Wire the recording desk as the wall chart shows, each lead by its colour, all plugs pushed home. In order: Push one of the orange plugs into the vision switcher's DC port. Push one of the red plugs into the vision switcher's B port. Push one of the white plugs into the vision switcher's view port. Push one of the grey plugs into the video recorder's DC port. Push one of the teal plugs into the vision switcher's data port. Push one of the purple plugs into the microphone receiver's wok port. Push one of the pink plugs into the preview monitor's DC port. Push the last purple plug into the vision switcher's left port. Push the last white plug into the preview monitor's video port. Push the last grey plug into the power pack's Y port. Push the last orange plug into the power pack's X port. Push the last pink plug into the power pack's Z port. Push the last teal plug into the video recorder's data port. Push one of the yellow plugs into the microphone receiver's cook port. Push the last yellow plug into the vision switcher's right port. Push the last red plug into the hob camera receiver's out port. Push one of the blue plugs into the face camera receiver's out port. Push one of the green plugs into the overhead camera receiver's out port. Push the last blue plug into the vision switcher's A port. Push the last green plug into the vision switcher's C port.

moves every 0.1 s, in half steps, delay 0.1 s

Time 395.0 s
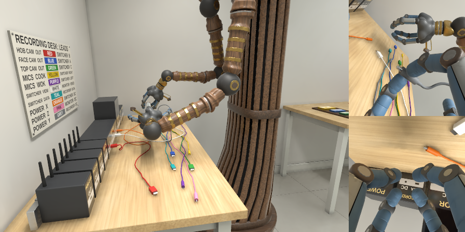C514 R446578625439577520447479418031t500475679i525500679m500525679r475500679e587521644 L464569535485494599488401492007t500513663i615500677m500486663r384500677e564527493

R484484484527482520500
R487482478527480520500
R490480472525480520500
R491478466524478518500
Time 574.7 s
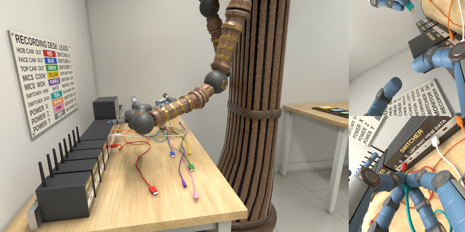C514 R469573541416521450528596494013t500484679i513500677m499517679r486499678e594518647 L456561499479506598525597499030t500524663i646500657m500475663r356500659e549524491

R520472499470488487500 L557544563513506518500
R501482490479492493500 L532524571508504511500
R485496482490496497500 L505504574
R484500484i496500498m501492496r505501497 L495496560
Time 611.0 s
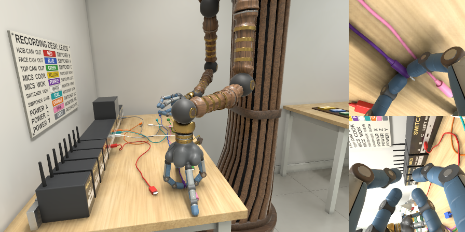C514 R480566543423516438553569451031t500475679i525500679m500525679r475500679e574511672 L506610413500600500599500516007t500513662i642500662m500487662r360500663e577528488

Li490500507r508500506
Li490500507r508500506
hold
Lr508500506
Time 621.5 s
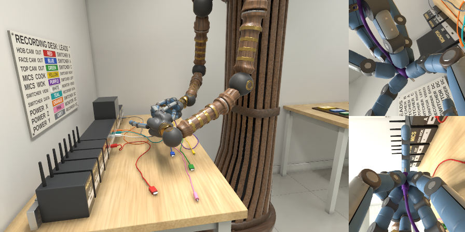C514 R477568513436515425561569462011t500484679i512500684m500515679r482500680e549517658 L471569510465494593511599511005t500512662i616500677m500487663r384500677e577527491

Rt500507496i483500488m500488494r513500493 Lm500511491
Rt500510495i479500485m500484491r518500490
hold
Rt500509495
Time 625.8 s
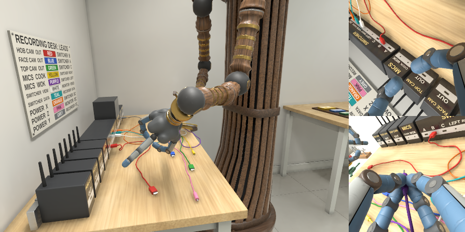C514 R490577533437522426491593535006t500486678i510500681m500512678r483500679e563509671 L474574435448567554569569480024t500522663i640500663m500478663r354500658e570526483

R448494489515528512500e541528436 L511510447486478474500
R440496478509534503500t500507496i483500490m500488493r514500492e537534418 L518516445484478475500
R436498472504538495500t500508496i481500489m500487493r516500492e532538403 L527520446484480475500
R435502467500538489500t500509495i481500488m500486492r516501491e516538399 L535524447486480474500
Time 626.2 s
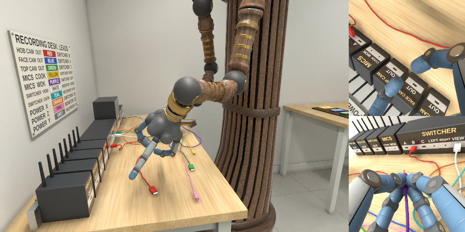C514 R479576531422522442490588547006t500486678i510500681m500512678r483500679e573514657 L477577422455581538584553486024t500522663i640500663m500478663r354500658e567525481

R435504461497536486500 L543526448484480473500
R432506453495534485500 L551530449484480473500
R430508448493534485500 L557532449484482473500
R429510438494532483500 L564534449483482472500
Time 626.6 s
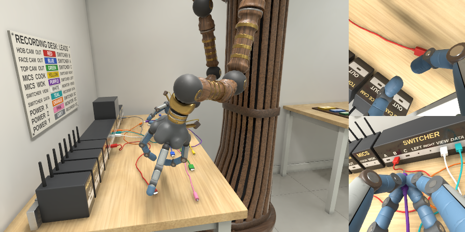C514 R463577523411529464511589545006t500486678i510500681m500512678r483500679e572523636 L486584409468592523594534496024t500522663i640500663m500478663r354500658e566524480

R431512427498526482500 L571534452483482472500
R436514419503520486500 L579534455483484470500
R445518411507514488500 L582532456483486470500
R460520406514506490500t500507496i483500490m500488493r514500492 L573526463486488475500
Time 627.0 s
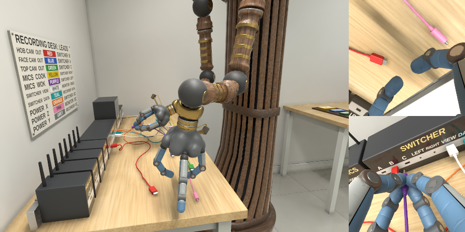C514 R448581508409537482528588539006t500486678i510500681m500512678r483500679e555528612 L502592397485598509599514506024t500522663i640500663m500478663r354500658e567525480

R472520402521498495500t500506497i485500492m500490495r512500494 L557518474488492481500
R485520403525492496500 L535510485492496486500
R496520407529486498500r512501494 L516502497
R504518414532482501500t500507496i483500490m500489494r514501493
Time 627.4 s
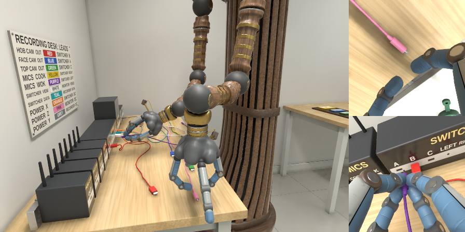C514 R441586487410542489531580551007t500486678i510500681m500512678r483499679e537526589 L515596390499600500599501512024t500522663i640500663m500478663r354500658e569525480

R510516422533482504500t500508495i482500489m500487492r515501492
R504518437526484503500t500509495i480500488m500486492r517501491
R486526457516488502500
R477526476i481500488m500486492
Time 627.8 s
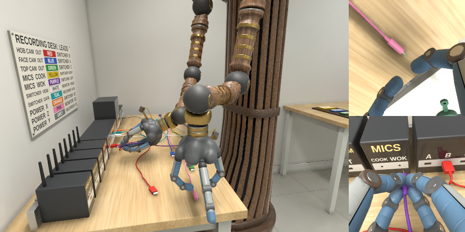C514 R441591468410542488520565573006t500486678i510500681m500512678r483500679e526518568 L515596390500600500599500512024t500522663i640500663m500478663r354500658e569525480

R477520492501498498500
R487512501t500508496i483500490m500488494r514501493
R494504504t500506497i486500492m500491495r512501494 L501498503
hold
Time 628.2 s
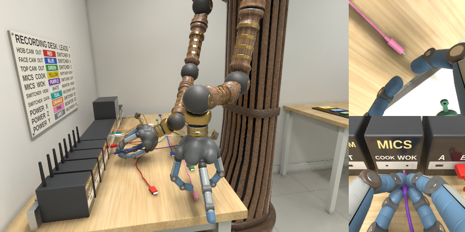C514 R437595466410542487519564574006t500486678i510500681m500512678r483500679e524516564 L515596390500600500599500512024t500522663i640500663m500478663r354500658e569525480

Rm500490494
hold
hold
hold
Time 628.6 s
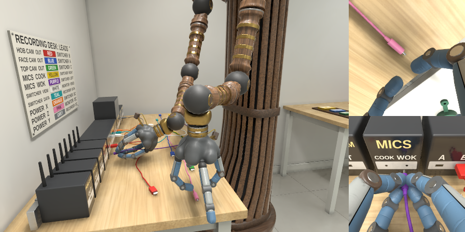C514 R437596466410542487520564574007t500486678i510500681m500512678r483500679e524516564 L515597390500600500599500512024t500522663i640500663m500478663r354500658e569525480

L501496503
hold
hold
hold
R493504502499502508500
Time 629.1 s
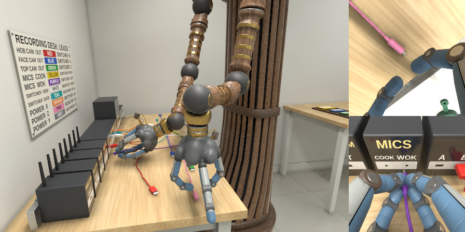C514 R437596466410542487520564574007t500486678i510500681m500512678r483500679e524516564 L515596390500600500599500512024t500522663i640500663m500478663r354500658e569525480

R486510503501506515500
R486504503500506513500 L501498503
R495498502500504506500
hold
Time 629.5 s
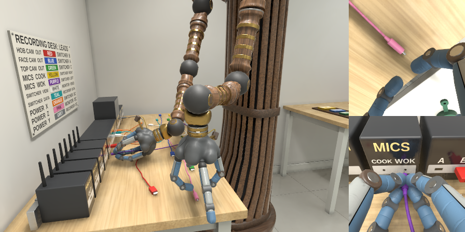C514 R434597466407535490516566573007t500486678i510500681m500512678r483500679e522511555 L515596390500600500599500512024t500522663i640500663m500478663r354500658e569525480

hold
hold
hold
hold
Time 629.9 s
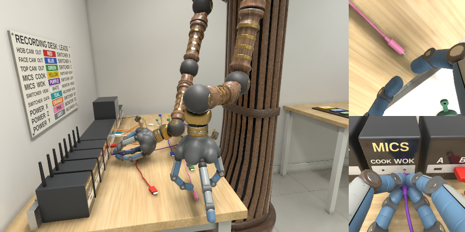C514 R434597466407534490517566573007t500486678i510500681m500512678r483500679e522510554 L515596390500600500599500512024t500522663i640500663m500478663r354500658e569525480

R499498502
R499500504497500501500
R496502505
R494504504
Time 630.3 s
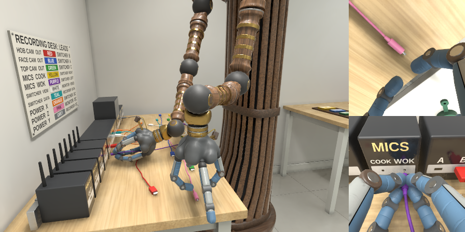C514 R433598466406534490516567573007t500486678i510500681m500512678r483500679e522509553 L515596390500600500599500512024t500522663i640500663m500478663r354500658e569525480

R495500502501500498500
R496498500
R497498503500502496500
R499496504500500494500
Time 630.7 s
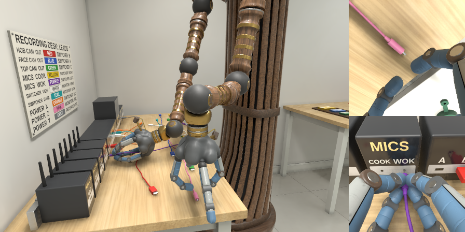C514 R432598466407535490517566573007t500486678i510500681m500512678r483500679e521508551 L515596390500600500599500512024t500522663i640500663m500478663r354500658e569525480

R500498504500500494500
R499498504500500496500
hold
R501500503501500498500t500507496i485500491r514500492
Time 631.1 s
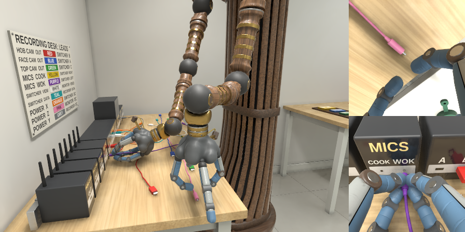C514 R432598466408539491520565573007t500486678i510500681m500512678r483500679e521509553 L515596390500600500599500512024t500522663i640500663m500478663r354500658e569525480

Rt500508495i483500490m500488493r515500491
Rt500507496i485500491m500490494r514500492
R499498504t500508496i483500490m500488493r516500492
R497498503t500512493i476500485m500481489r522500487
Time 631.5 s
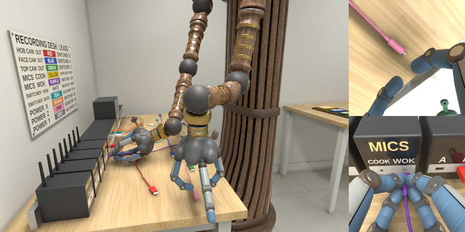C514 R432599466408539491520565573007t500486678i510500681m500512678r483500679e521509553 L515596390500600500599500512024t500522663i640500663m500478663r354500658e569525480

R493498502t500515491i473500482m501478486r526500484
R489500500
R489500502m501478486
R487498501
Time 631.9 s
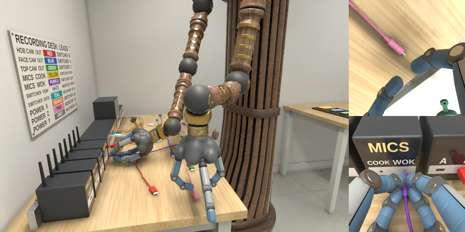C514 R430599466408539491520565573006t500487677i509500680m500512678r483500679e520508552 L515596390500600500599500512024t500522663i640500663m500478663r354500658e569525480

R487498501
R485498501
R485498501
R485498501
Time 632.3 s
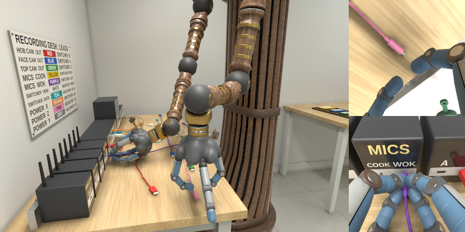C514 R430599465408539491520565573005t500488677i509500680m500512678r483500679e519507550 L515596390500600500599500512024t500522663i640500663m500478663r354500658e569525480

hold
hold
hold
Rt499513492
hold
